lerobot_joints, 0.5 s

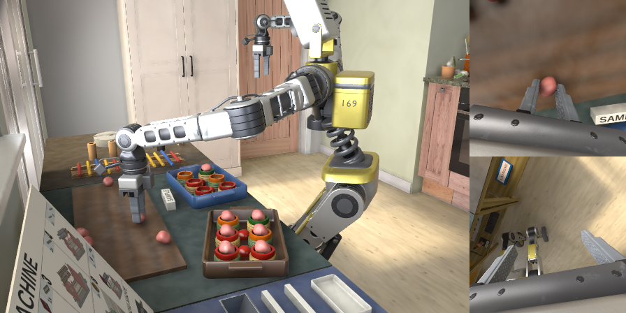R joints -10 128 28 110 -50 90 -147, 349 -308 311, 0 0 -100, 0 -100 0, 110. L joints 67 81 -77 75 -91 79 10, 391 566 40, 0 0 -100, 29 -96 0, 28. Torso joints 351. Base. Camera -219 1364 502, 37 -88 -30, -92 -38 -2
{"right_j1.pos": -9.8, "right_j2.pos": 127.6, "right_j3.pos": 28.2, "right_j4.pos": 110.5, "right_j5.pos": -50.2, "right_j6.pos": 89.7, "right_j7.pos": -146.8, "right_grip.pos": 100, "left_j1.pos": 66.6, "left_j2.pos": 80.9, "left_j3.pos": -77.1, "left_j4.pos": 74.6, "left_j5.pos": -90.8, "left_j6.pos": 79.2, "left_j7.pos": 10.2, "left_grip.pos": 25, "t1.pos": 351.2, "forward.pos": 0.0, "left.pos": 0.0, "turn_left.pos": 0.0}

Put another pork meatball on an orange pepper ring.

{"right_j1.pos": -9.8, "right_j2.pos": 127.6, "right_j3.pos": 28.2, "right_j4.pos": 110.5, "right_j5.pos": -50.2, "right_j6.pos": 89.7, "right_j7.pos": -146.8, "right_grip.pos": 100, "left_j1.pos": 70.3, "left_j2.pos": 84.1, "left_j3.pos": -73.8, "left_j4.pos": 82.9, "left_j5.pos": -91.6, "left_j6.pos": 86.3, "left_j7.pos": 15.3, "left_grip.pos": 24, "t1.pos": 351.2, "forward.pos": 0.0, "left.pos": 0.0, "turn_left.pos": 0.0}
